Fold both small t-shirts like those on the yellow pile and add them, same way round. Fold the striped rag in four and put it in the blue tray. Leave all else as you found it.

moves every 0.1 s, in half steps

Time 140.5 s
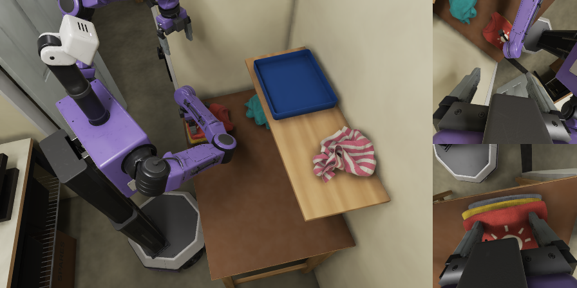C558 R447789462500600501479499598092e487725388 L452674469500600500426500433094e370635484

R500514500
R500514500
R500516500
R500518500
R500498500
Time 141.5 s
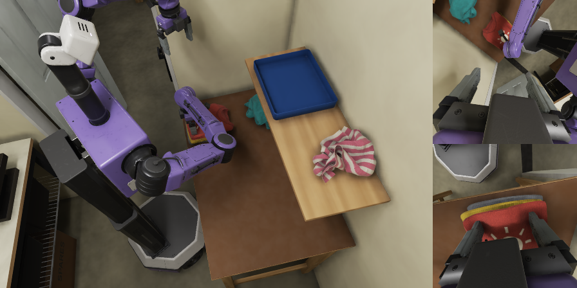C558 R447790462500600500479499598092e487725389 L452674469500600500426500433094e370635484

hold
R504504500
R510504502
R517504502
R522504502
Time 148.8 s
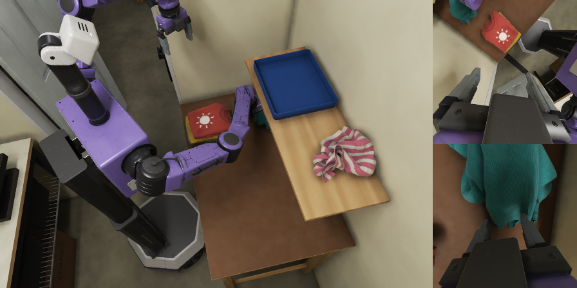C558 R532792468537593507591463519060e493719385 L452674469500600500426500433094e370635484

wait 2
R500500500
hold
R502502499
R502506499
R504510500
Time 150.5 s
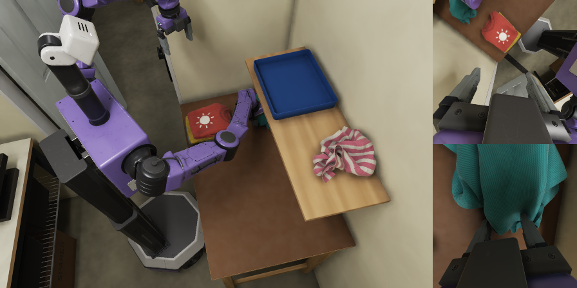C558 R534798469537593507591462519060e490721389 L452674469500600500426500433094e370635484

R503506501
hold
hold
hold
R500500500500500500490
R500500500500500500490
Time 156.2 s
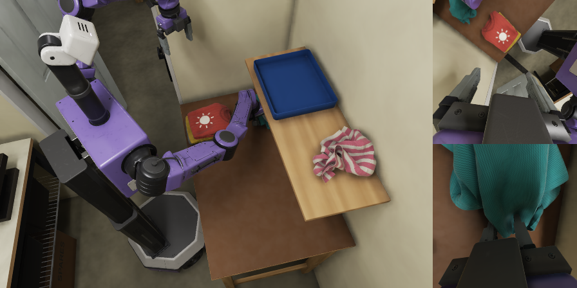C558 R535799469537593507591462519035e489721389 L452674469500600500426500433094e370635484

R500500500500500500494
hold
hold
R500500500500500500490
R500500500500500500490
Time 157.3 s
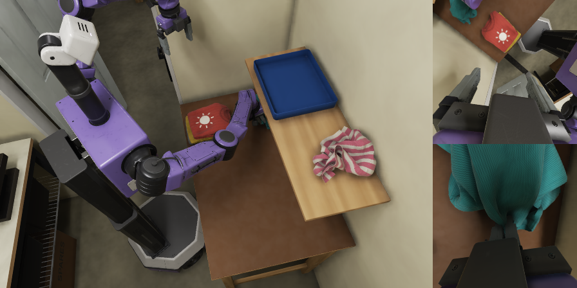C558 R535799469537593507591462519009e489721389 L452674469500600500426500433094e370635484

hold
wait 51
R501488488502500499500
R502476478503500496500
R503468471503500494500e537496446
R503468471502500492500
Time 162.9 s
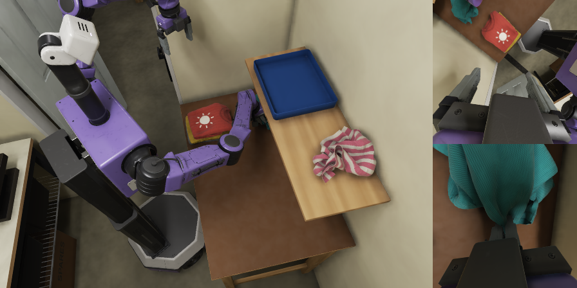C558 R535795465539592509590460518008e493720384 L452674469500600500426500433094e370635484

R502468470501500493500
R504470473501500493500
R501480481
R500492491
R499498498
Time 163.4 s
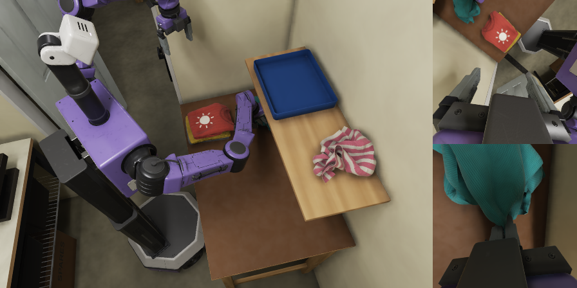C558 R535790461543590509588456518008e498719376 L452674469500600500426500433094e370635484

hold
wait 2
B500500495
B500500484
B500500471
R503500496 L503500496 B500500458
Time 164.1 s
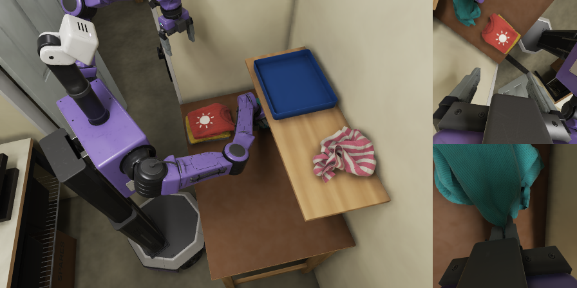C558 R537790457543590508588456516008e498718372 L453674468500600499424500435094e374635485

B500500447
R502500495 B500500437
L503500496 B500500430
R501500497 B500500424
R501498497 B500500420
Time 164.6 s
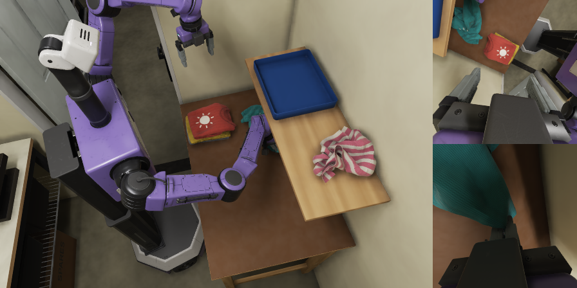C558 R550790418544590498590456495008e492718346 L472674448500600499411500455094e397635484

B500500418
L499498498 B500500418
B500500420
B500500424
B500500431
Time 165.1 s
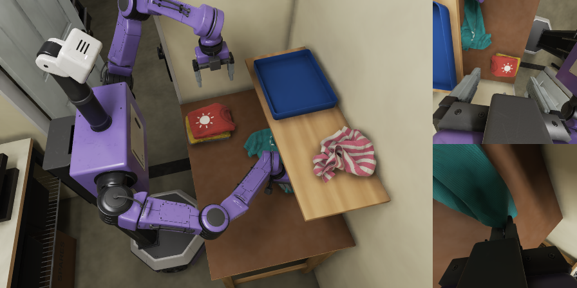C558 R553790369541590486585456469008e477718316 L486674420500600500402500482094e425635476

B500500439
R499500503 B500500449
L499500503 B500500460
B500500472
R500500504 L498500505 B500500484
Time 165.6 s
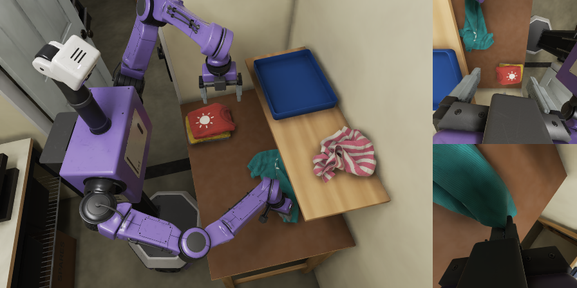C558 R548790342538590479579456456008e464718302 L491674403500600500400500498094e440635467

hold
R500498504
hold
hold
R500500500
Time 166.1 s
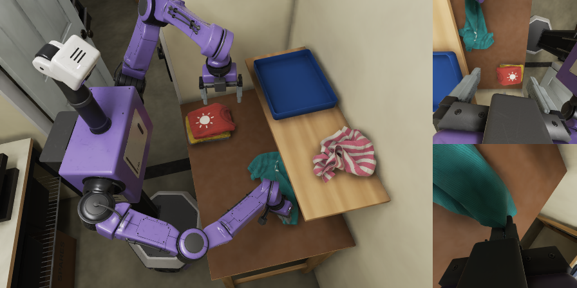C558 R547790340538590478578456455008e463718301 L491674402500600500400500500094e440635467

hold
hold
hold
L500522500500498500500
L500548500500494500494
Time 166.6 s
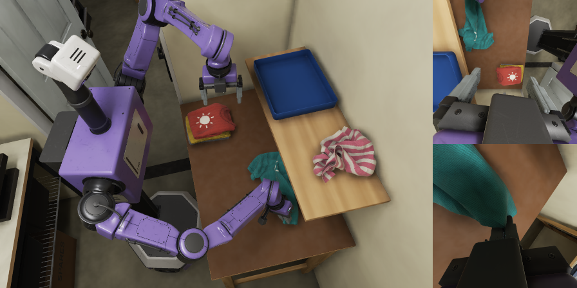C558 R548790340538590478578456455008e463718301 L491676402500600500400500499091e440635467

L503584501500490500500
L505606502500488500496
L505622502500488500500e528532523
L503626501500488500496e532534522
L503628501500486500500e534534516
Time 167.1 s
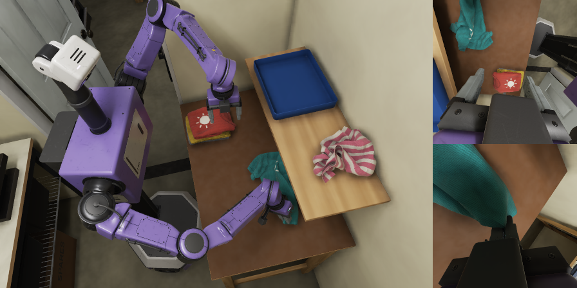C558 R548790340538590478578456455008e463718301 L492701402500600500401500490080e445640472

L503626501500486500495e532532508
L503626501500486500500e533534503
L503626501500486500496e536534499
L504626500500486500500e537534494
L505626502499486498495e537536489
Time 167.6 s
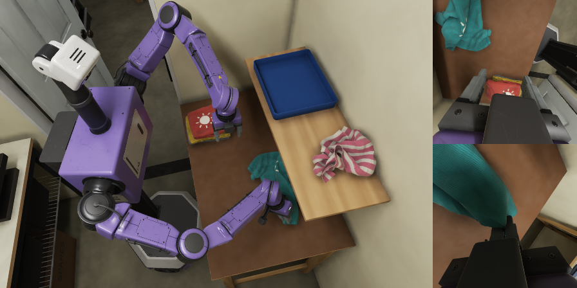C558 R548790340538590478578456455008e463718301 L493729402499600500402500479066e453648472

L514624501499486498500e540542486
L523620506499486498495e542546485
L537618510500484500500e545552478
L545616512500484500494e545556478
L550616512500484500500e543562475
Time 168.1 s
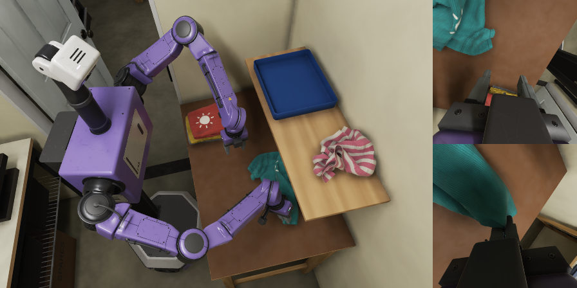C558 R548790340538590478578456455008e463718301 L499757404499600500405499468055e463659468

L550616514499484498495e540566474
L550616514499482498500e538570473
L552614513499482498500e535574472
L559610514499484498500e532580471
L566600517499486498500e528582472
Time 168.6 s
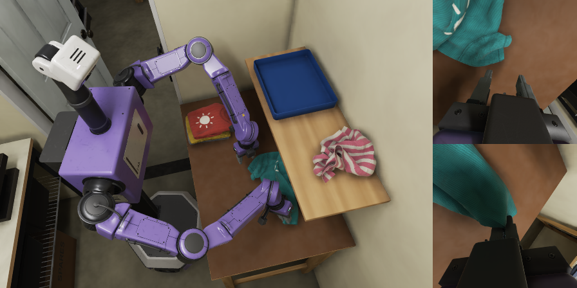C558 R548790340538590478578456455008e463718301 L511782406499600500410499456050e472675461

L563580516501488497500e519570476
L552558513501490497497
L533532507501494497497
L516510505499496498500
hold
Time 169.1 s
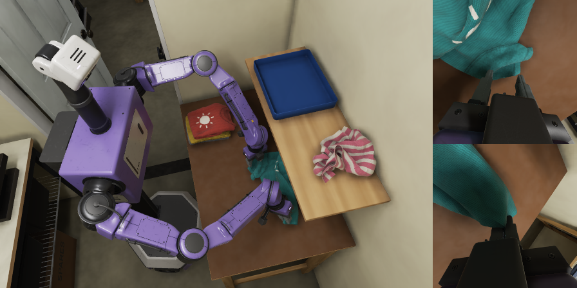C558 R548790340538590478578456455008e463718301 L520793409500600500413500451047e475686457

L500498500
hold
hold
hold
L503514501
L503530501
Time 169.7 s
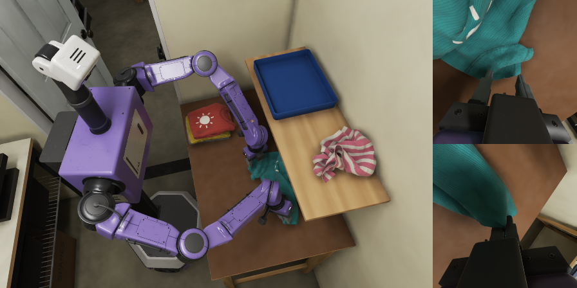C558 R548790340538590478578456455008e463718301 L520793409500600500413500450047e475686457

L503544501
L503542501
L503528501
L501512502
L500502500
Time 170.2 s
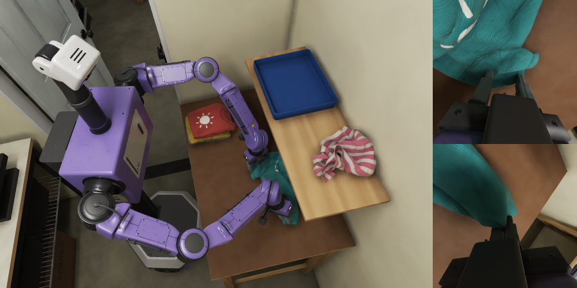C558 R548790340538590478578456455008e463718301 L520800409500600500413500450047e475692455

hold
hold
L500500500501500502500
L500502500
L500506500
L500508500
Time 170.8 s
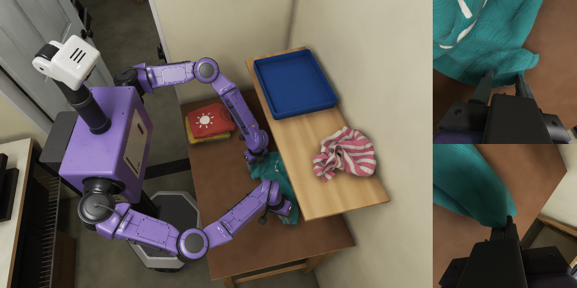C558 R548790340538590478578456455008e463718301 L520801409499600500413500450047e475692455

L500508500
L500508500
L500508500
L498508501
L498510501
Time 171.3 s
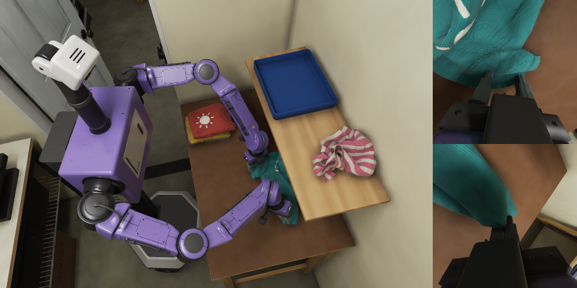C558 R547790340538590478578456455008e463718301 L520802409500600500413500450047e475693454

hold
L500508500500500500495
hold
hold
L498506501
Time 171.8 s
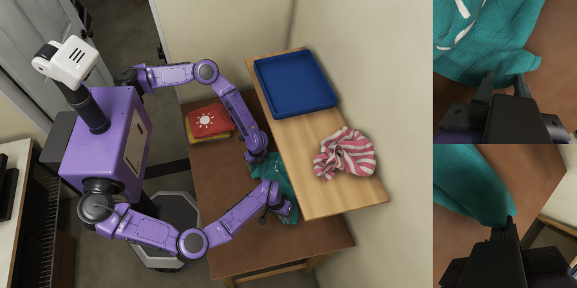C558 R547790340538590478578456455008e463718301 L521802409500600500413501450042e475693454

L498506501501502502494
hold
L498508501501500502494
hold
L498506501498500501494
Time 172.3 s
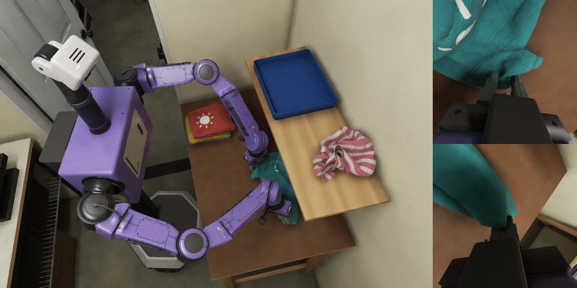C558 R547790340538590478578456455008e463718301 L521802409500600501413501451030e475693454

hold
L497506499498500501494
hold
L497506499501500502494
hold
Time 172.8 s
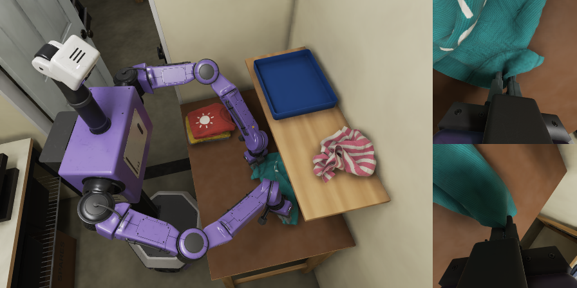C558 R547790340538590478578456455008e463718301 L521802409500600500413500451013e475693454

L498508501501500502493
L498508501500500500493
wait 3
L498506501
hold
L498508501
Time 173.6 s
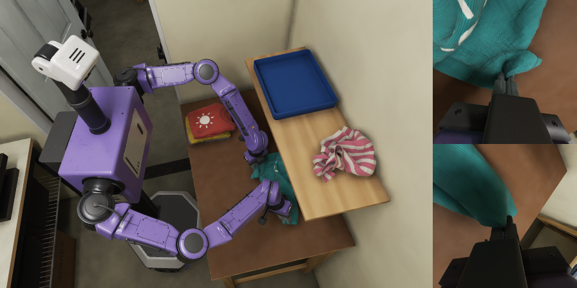C558 R547790340538590478578456455008e463718301 L521802409501600500413501451005e475693454

hold
hold
L498506501
hold
L498508501
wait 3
L498506501
hold
L498508501
hold
hold
L498506501
hold
L498508501
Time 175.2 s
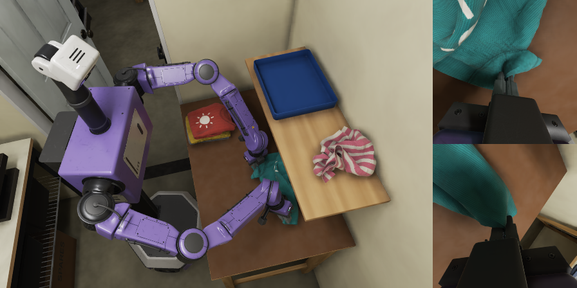C558 R547790340538590478578456455008e463718301 L521802409501600500413501451005e475693454

hold
hold
hold
L498506501
hold
L498508501
hold
hold
hold
L498506501
hold
L498508501
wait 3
L498506501
hold
L498508501
hold
hold
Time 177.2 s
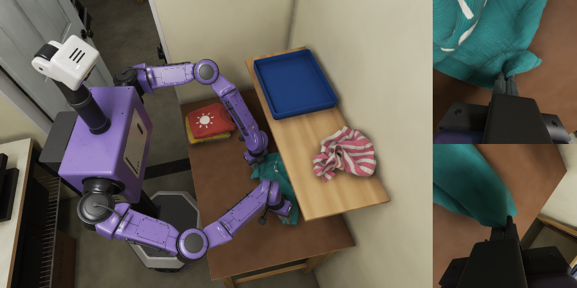C558 R547790340538590478578456455008e463718301 L521802409501600500413501451005e475693454

hold
L498506501
hold
L498508501
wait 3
L498506501
hold
hold
R487494498501494502500 L488496499501502502500
R472488494502488504500 L478482501499504503500
R449480489505480504500 L465462498499506503500
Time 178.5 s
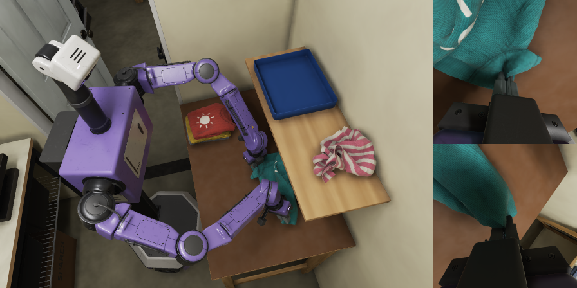C558 R546789340538590480580457457008e462718298 L519801409500600500413500452004e475691454

R433472486506476506500e468488419 L455444497500508500500
R425466483506474508500e463486418 L450434495500510500500
R428460484506474511500e463482427 L450430495501510502500
R437450488504478512500e468476440 L454428495499508503500
R447440490502480512500e477470453 L459426495501508502500
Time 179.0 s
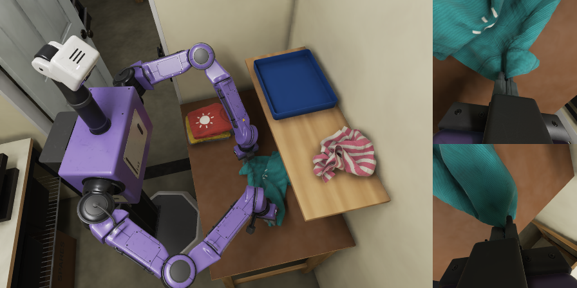C558 R531781336535593491589463471008e455714281 L509787408500600500409500458004e473678460

R452434491501482515500e482466462 L461424496500508500500
R452430491501484515500e481468465 L460422494500508500500
R452430491501484515500 L460422494501508502500
R452430491500484513500 L459424495501508502500
R452432491500484513500 L460424494501508502500e472454524
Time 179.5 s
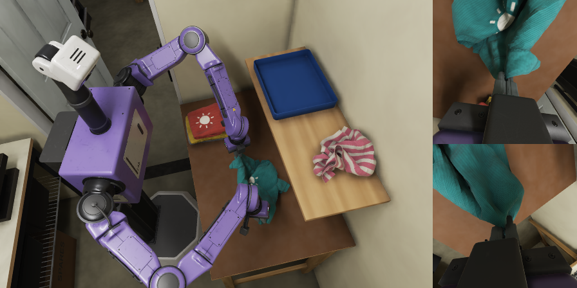C558 R520766334527596496595473483008e450706273 L500770407500600500407500463004e467664464

R452432491500484513500 L460424494
R452430491500484513500 L460424494498506501500
R452430491501484515500e482474478 L461424496500508500500
R452430491501484515500 L460424494501508502500
R452430491501484515500 L460424494501508502500
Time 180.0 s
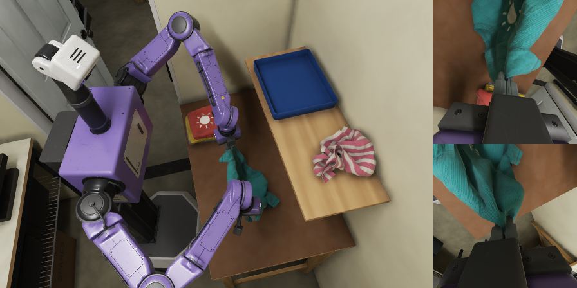C558 R509751332517598499598483495008e446699268 L491753405500600500405500468004e459654469

R451430490500486513500 L458426493500506504500e466468521
R450428491499488514500 L455426492498506505500e467474522
R451428492499490514500 L453426493498504508500
R451426492499490514500 L455426492498504508500
R451428492499490514500 L455428492499504507500
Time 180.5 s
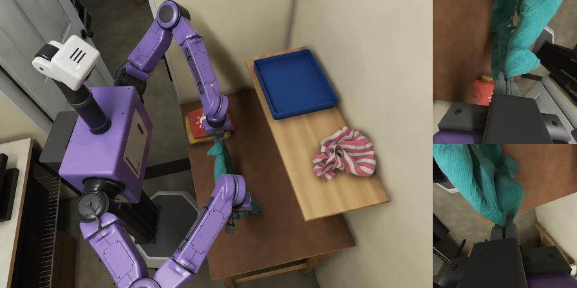C558 R498735330508600500600492504008e443691265 L481736404496600499404496472004e451647474

R450428491499490514500 L455426492499506507500
R450428491499490514500e489464497 L452426491499506507500
R450428491499490514500 L453426493498506508500
R451426492499490514500 L455428492498504508500e470484512
R452426491497490515500 L455426492498504508500e470484512
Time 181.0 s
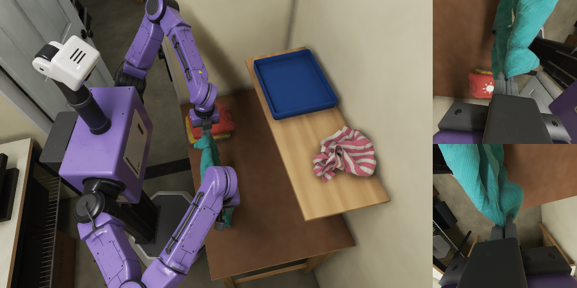C558 R487719328498600499599502512008e439683263 L471719402491600498403491476004e443641477

R452426491497490515500 L455426492499504507500e471482509
R451428490500490516500 L455426492499506507500
R448428492500492516500 L452428491499506507500
R445430491499492514500 L450430491498504508500
R441434491497496515500 L442436490497502511500e485498510
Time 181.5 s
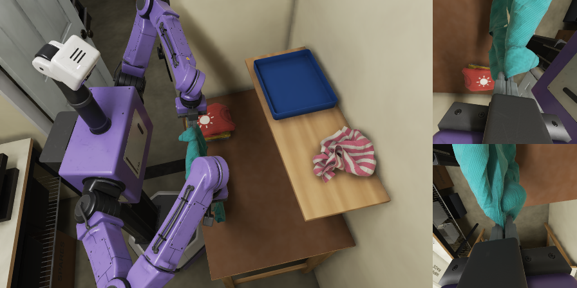C558 R477704326488599498598512518008e435672263 L462704400486599497403486480004e436637478

R435438489497498515500 L438438490498500513500e492504511
R434440490497500515500 L436442491497500515500e496504509
R436442491498500513500e451444501 L438442490499500514500e498504505
R445450491498500513500e453446505 L447452490498500513500e500502504
R458462493498500510500e460456506 L458464493498500510500
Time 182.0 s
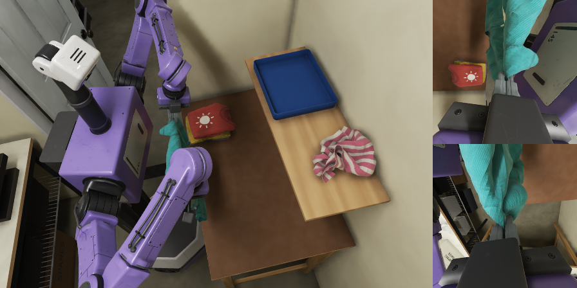C558 R462690324477597496595523519008e425661263 L447690398477597495405476480004e434638480

R475478495 L476480497
hold
R500498500 L500498500
hold
hold
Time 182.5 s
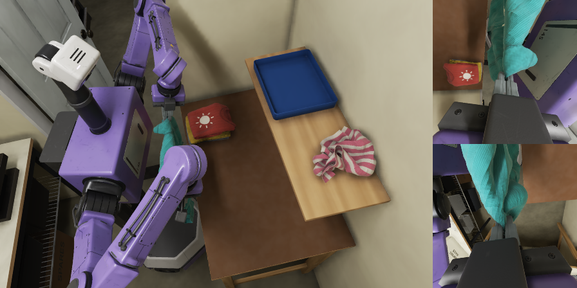C558 R459687323475597495595526519008e422658263 L444687397474596495406474480004e433637480

hold
hold
hold
hold
hold
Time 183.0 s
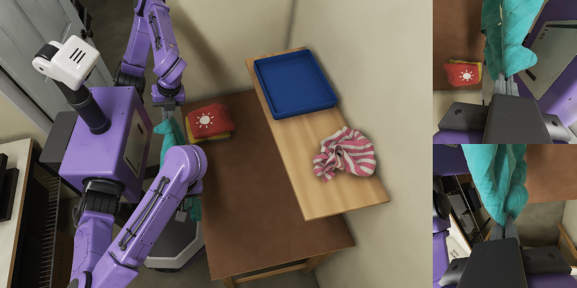C558 R459687323475597495595526519008e422658263 L444687397474596495406474480004e433637480

hold
hold
hold
hold
hold
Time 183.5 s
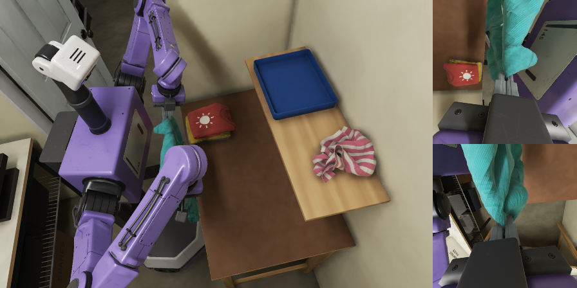C558 R459687323475597495595526519008e422658263 L444687397474596495406474480004e433637480

hold
hold
hold
hold
hold
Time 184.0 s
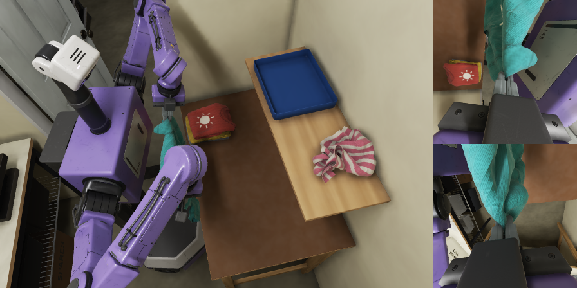C558 R459687323475597495595526519008e422658263 L444687397474596495406474480004e433637480

hold
hold
hold
hold
hold
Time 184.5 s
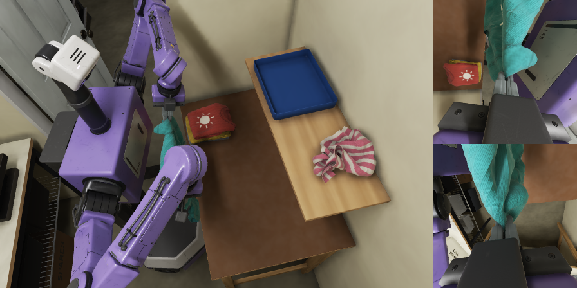C558 R459687323475597495595526519008e422658263 L444687397474596495406474480004e433637480

hold
hold
R507512505504500500500 L509496495501500497500
R516526509510500497500 L522492490502500495500
R529546516518500495500 L539486484502500490500
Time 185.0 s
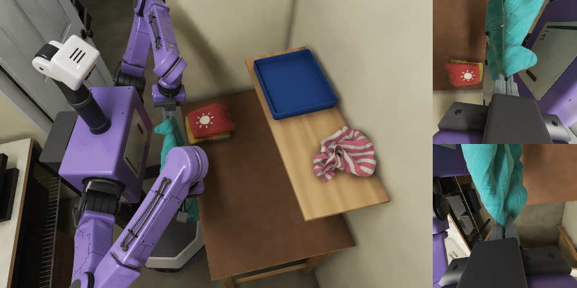C558 R460689324475597497595525520008e424660263 L445686397476597495405475480004e434637479

R537560519523502492500 L552482479502500487500
R542570523527502490500 L559480475501500486500
R543572525528502489500 L559480475503500485500
R542570528528502489500 L555480475503500485500
R537570528527502490500 L551480477503502485500
